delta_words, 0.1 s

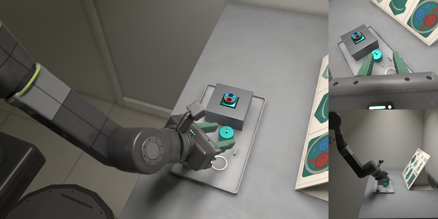R 64 586 371, 67 58 46, 56 0 -83, 43. Camera 671, -8 79 61, 100 10 0

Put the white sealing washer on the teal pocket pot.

R left 6 down 22 near 24 tipaway 0
